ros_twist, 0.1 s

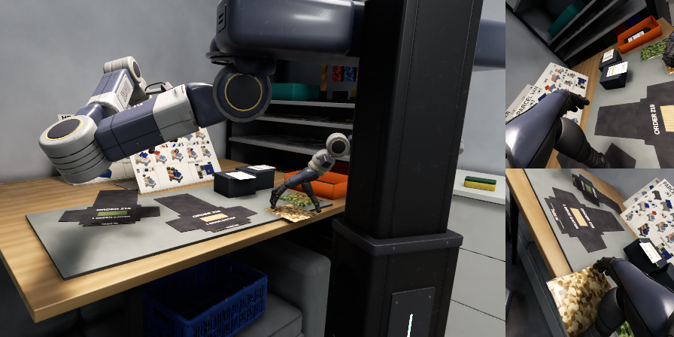R 396 -65 28, -2 0 -100, 53 85 -1, 96, tips 15 -25 115, 21 117 118, 4 118 118, -13 119 114, -28 115 94. L 473 328 223, 14 -10 -99, -80 57 -17, 96, tips 15 12 123, 21 -106 124, 4 -106 125, -13 -107 122, -28 -104 102. Base. Camera -548 382 363, 93 -30 -20, -30 -95 4

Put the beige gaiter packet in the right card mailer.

right_twist: {linear: {x: -0.021, y: -0.009, z: 0.001}, angular: {x: -0.05, y: -0.04, z: 0.69}}
right_gripper: {position: 0.096}
right_thumb: {thumb_x: 0.000, thumb_y: 0.000, thumb_z: 0.000}
right_index: {index_x: 0.000, index_y: 0.000, index_z: 0.000}
right_middle: {middle_x: 0.000, middle_y: 0.000, middle_z: 0.000}
right_ring: {ring_x: 0.000, ring_y: 0.000, ring_z: 0.000}
right_little: {little_x: 0.000, little_y: 0.000, little_z: 0.000}
left_twist: {linear: {x: 0.000, y: 0.000, z: 0.000}, angular: {x: 0.00, y: 0.00, z: 0.00}}
left_gripper: {position: 0.096}
left_thumb: {thumb_x: 0.000, thumb_y: 0.000, thumb_z: 0.000}
left_index: {index_x: 0.000, index_y: 0.000, index_z: 0.000}
left_middle: {middle_x: 0.000, middle_y: 0.000, middle_z: 0.000}
left_ring: {ring_x: 0.000, ring_y: 0.000, ring_z: 0.000}
left_little: {little_x: 0.000, little_y: 0.000, little_z: 0.000}
cmd_vel: {linear: {x: 0.000, y: 0.000}, angular: {z: 0.00}}
